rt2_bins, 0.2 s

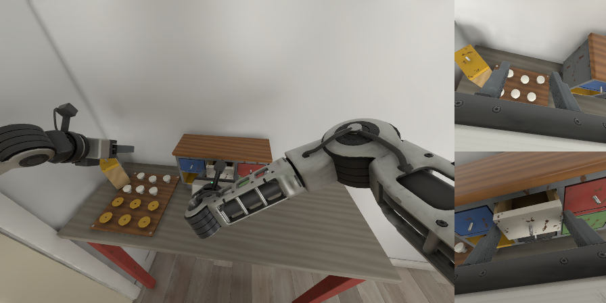R 471 95 149, 92 4 -39, 5 -100 0, 97. L 449 404 239, 79 3 -62, 4 -100 0, 62. Base. Camera 125 14 527, 78 12 -62, 16 -99 0

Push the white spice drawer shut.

0 119 127 128 128 128 128 29 128 128 128 128 128 128 110 128 128 128
